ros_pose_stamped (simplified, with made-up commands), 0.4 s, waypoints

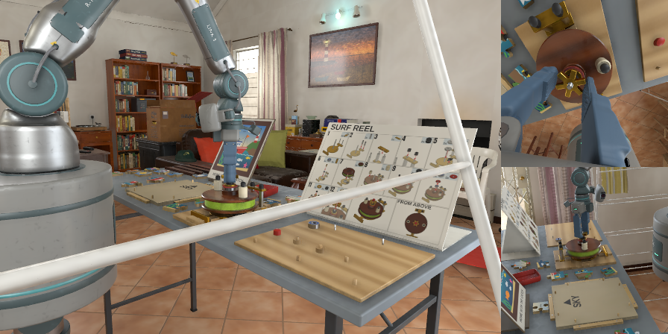R 473 -60 920, -1 1 -100, -55 -83 0, 45. Base. Camera -56 -884 1111, 58 80 -16, 81 -59 1
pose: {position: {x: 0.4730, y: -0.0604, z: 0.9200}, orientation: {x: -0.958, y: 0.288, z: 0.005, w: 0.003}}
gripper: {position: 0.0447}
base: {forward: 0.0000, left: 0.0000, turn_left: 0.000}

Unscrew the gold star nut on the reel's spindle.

pose: {position: {x: 0.4778, y: -0.0630, z: 0.9198}, orientation: {x: -0.984, y: 0.180, z: 0.003, w: -0.002}}
gripper: {position: 0.0355}
base: {forward: 0.0001, left: 0.0002, turn_left: 0.000}
